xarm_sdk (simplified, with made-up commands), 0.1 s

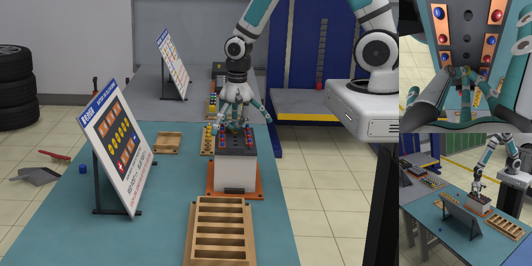R 413 -176 160, 0 0 -100, 55 -84 0, 4, tips 0 -6 146, 112 -36 129, 7 10 146, -6 11 145, -110 -36 130. Base. Camera 587 1311 684, -4 -94 -34, -100 4 1
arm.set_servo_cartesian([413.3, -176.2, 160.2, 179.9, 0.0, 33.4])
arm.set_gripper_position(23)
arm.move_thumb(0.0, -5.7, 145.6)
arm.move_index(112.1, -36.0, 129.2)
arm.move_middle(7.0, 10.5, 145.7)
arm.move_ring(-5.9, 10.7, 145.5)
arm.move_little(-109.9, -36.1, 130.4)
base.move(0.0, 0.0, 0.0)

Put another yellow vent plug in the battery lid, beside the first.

arm.set_servo_cartesian([414.2, -176.7, 159.6, 179.8, 0.0, 7.9])
arm.set_gripper_position(0)
arm.move_thumb(0.0, 11.2, 133.8)
arm.move_index(112.8, -36.2, 128.7)
arm.move_middle(-0.4, -1.2, 137.8)
arm.move_ring(0.7, -2.7, 136.5)
arm.move_little(-112.0, -36.7, 129.0)
base.move(0.0, -0.1, 0.0)
